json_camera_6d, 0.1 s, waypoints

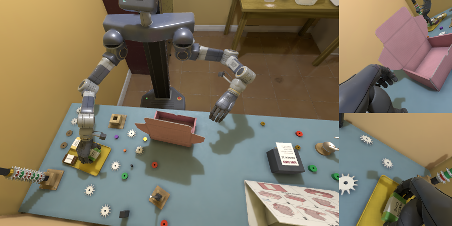R -419 233 854, 6 49 87, -43 80 -42, 63, tips 15 7 124, 21 84 126, 4 85 126, -12 86 122, -28 82 109. L 246 6 818, -16 67 72, 65 -48 59, 62, tips 15 -8 124, 21 -85 126, 4 -85 125, -13 -85 122, -28 -88 109. Base. Camera 1641, -6 -49 -87
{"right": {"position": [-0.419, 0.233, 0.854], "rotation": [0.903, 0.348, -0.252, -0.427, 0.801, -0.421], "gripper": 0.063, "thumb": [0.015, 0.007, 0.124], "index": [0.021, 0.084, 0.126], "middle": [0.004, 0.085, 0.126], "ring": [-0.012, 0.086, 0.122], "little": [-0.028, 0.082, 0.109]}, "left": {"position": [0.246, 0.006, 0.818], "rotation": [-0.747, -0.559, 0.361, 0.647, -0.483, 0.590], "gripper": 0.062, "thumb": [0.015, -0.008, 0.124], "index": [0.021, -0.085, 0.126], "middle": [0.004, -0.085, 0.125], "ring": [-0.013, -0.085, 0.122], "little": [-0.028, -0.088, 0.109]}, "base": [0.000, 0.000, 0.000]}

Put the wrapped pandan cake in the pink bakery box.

{"right": {"position": [-0.392, 0.192, 0.821], "rotation": [0.934, 0.285, -0.217, -0.354, 0.826, -0.439], "gripper": 0.048, "thumb": [0.015, 0.013, 0.124], "index": [0.021, 0.081, 0.125], "middle": [0.004, 0.082, 0.125], "ring": [-0.012, 0.086, 0.122], "little": [-0.028, 0.081, 0.109]}, "left": {"position": [0.246, 0.005, 0.818], "rotation": [-0.747, -0.559, 0.362, 0.647, -0.482, 0.591], "gripper": 0.061, "thumb": [0.015, -0.009, 0.124], "index": [0.021, -0.085, 0.126], "middle": [0.004, -0.084, 0.125], "ring": [-0.013, -0.084, 0.122], "little": [-0.028, -0.086, 0.109]}, "base": [0.000, 0.000, 0.000]}
